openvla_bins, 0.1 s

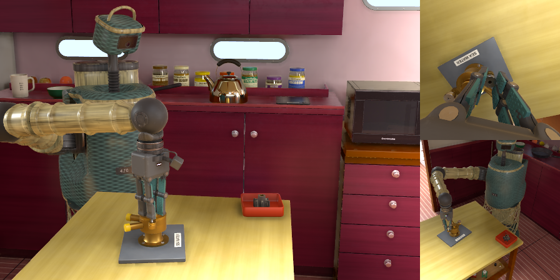R -143 167 1331, 0 97 25, -64 19 -75, 21. Base. Camera 610, 0 -97 -24

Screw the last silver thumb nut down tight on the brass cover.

128 130 128 128 128 128 34 128 128 128
